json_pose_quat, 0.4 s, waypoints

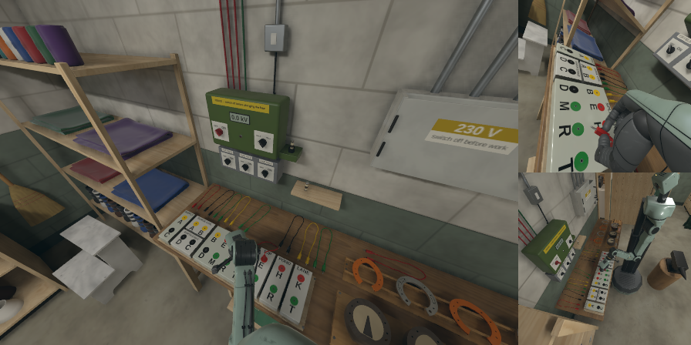R 333 -358 101, -2 -3 -100, 76 -65 0, 0, tips 22 41 129, 24 67 131, 8 52 85, -14 49 76. Base. Head -62 38. Camera 70 -76 839, 37 -70 -62, -88 -47 0
{"arm": {"position": [0.333, -0.358, 0.101], "rotation": [0.008, 0.908, 0.419, -0.014], "gripper": 0.000, "thumb": [0.022, 0.041, 0.129], "index": [0.024, 0.067, 0.131], "middle": [0.008, 0.052, 0.085], "ring": [-0.014, 0.049, 0.076]}, "base": [0.000, 0.000, 0.000], "head": [-1.083, 0.664]}

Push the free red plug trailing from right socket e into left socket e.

{"arm": {"position": [0.354, -0.371, 0.161], "rotation": [0.090, 0.885, 0.435, -0.141], "thumb": [0.024, 0.050, 0.125], "index": [0.026, 0.058, 0.126], "middle": [0.008, 0.052, 0.084], "ring": [-0.014, 0.049, 0.075]}}
